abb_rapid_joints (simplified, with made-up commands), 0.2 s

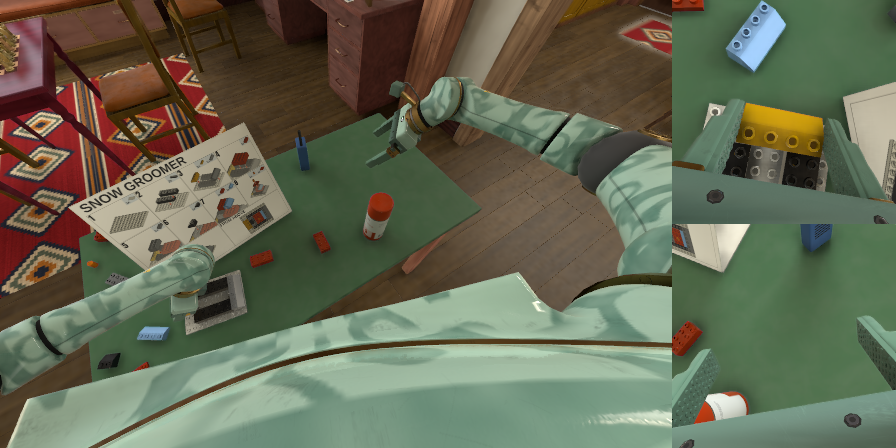R joints 62 50 -69 81 -97 59 -62, 567 -235 224, 30 57 -76, 89 -46 0, 110. L joints 35 47 -75 103 75 -129 23, 316 349 63, -5 57 -82, 99 11 1, 62. Torso joints 387. Base. Camera 113 -15 685, 47 -11 -88, -23 -97 0
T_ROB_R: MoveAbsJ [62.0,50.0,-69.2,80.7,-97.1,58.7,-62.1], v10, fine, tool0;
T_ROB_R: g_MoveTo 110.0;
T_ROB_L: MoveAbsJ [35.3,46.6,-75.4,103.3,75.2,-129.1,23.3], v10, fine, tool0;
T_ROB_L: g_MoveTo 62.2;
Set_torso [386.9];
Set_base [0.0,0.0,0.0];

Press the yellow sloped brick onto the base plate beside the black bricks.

T_ROB_L: MoveAbsJ [34.7,46.7,-75.7,103.5,74.4,-128.4,23.5], v30, fine, tool0;
T_ROB_L: g_MoveTo 52.5;
Set_base [-0.1,0.0,0.0];
